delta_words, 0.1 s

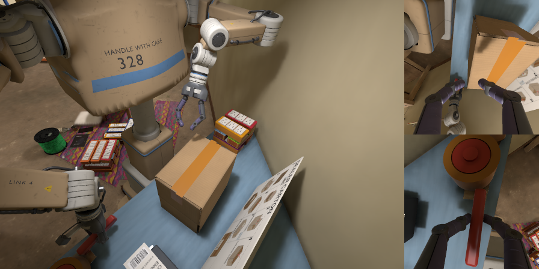R -290 664 182, -12 98 -16, -85 -2 52, 16, tips 0 -6 145, 0 26 146. L -23 436 491, -19 86 -46, 93 0 -38, 24, tips 0 21 146, 0 -20 146. Base. Camera 741, 5 70 71, 100 -7 0

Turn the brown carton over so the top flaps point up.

R right 5 down 21 away 6 tipaway 5 tipright 3 close 15t500526483i500464484 L right 0 close 1t500500500i500500500 B500500500
